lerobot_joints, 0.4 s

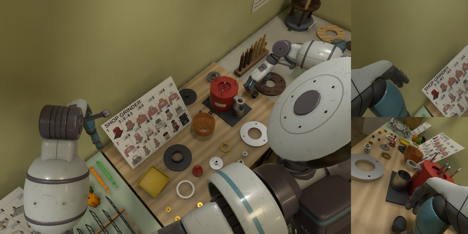R joints 70 68 -56 100 107 -66 -67, 615 -355 81, 0 0 -100, 7 100 0, 50, tips 22 23 153, 34 93 155, 9 93 155. L joints 33 83 33 124 86 -95 30, 517 480 509, 0 0 -100, -100 0 0, 119, tips 21 14 152, 30 -130 154, 6 -130 154. Torso joints 448. Base. Camera -4 361 1208, 51 -18 -85, -45 -89 -9
{"right_j1.pos": 69.9, "right_j2.pos": 68.3, "right_j3.pos": -55.6, "right_j4.pos": 100.0, "right_j5.pos": 107.0, "right_j6.pos": -65.8, "right_j7.pos": -67.4, "right_grip.pos": 42, "right_thumb_x.pos": 21.5, "right_thumb_y.pos": 22.8, "right_thumb_z.pos": 153.4, "right_index_x.pos": 33.6, "right_index_y.pos": 93.3, "right_index_z.pos": 154.5, "right_middle_x.pos": 8.7, "right_middle_y.pos": 93.3, "right_middle_z.pos": 154.6, "left_j1.pos": 32.5, "left_j2.pos": 82.7, "left_j3.pos": 32.9, "left_j4.pos": 123.8, "left_j5.pos": 85.9, "left_j6.pos": -95.0, "left_j7.pos": 29.8, "left_grip.pos": 100, "left_thumb_x.pos": 21.4, "left_thumb_y.pos": 13.5, "left_thumb_z.pos": 151.9, "left_index_x.pos": 29.9, "left_index_y.pos": -129.6, "left_index_z.pos": 153.6, "left_middle_x.pos": 5.7, "left_middle_y.pos": -130.1, "left_middle_z.pos": 154.5, "t1.pos": 447.8, "forward.pos": 0.0, "left.pos": 0.0, "turn_left.pos": 0.0}

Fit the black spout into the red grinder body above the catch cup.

{"right_j1.pos": 67.9, "right_j2.pos": 68.2, "right_j3.pos": -56.7, "right_j4.pos": 99.9, "right_j5.pos": 105.8, "right_j6.pos": -62.8, "right_j7.pos": -68.3, "right_grip.pos": 42, "right_thumb_x.pos": 21.7, "right_thumb_y.pos": 22.7, "right_thumb_z.pos": 153.5, "right_index_x.pos": 33.6, "right_index_y.pos": 92.7, "right_index_z.pos": 154.7, "right_middle_x.pos": 8.7, "right_middle_y.pos": 92.6, "right_middle_z.pos": 154.8, "left_j1.pos": 32.6, "left_j2.pos": 82.8, "left_j3.pos": 32.9, "left_j4.pos": 123.8, "left_j5.pos": 86.0, "left_j6.pos": -95.0, "left_j7.pos": 29.8, "left_grip.pos": 100, "left_thumb_x.pos": 21.4, "left_thumb_y.pos": 13.5, "left_thumb_z.pos": 151.9, "left_index_x.pos": 29.9, "left_index_y.pos": -129.6, "left_index_z.pos": 153.6, "left_middle_x.pos": 5.7, "left_middle_y.pos": -130.1, "left_middle_z.pos": 154.5, "t1.pos": 447.1, "forward.pos": 0.1, "left.pos": 0.0, "turn_left.pos": 0.0}
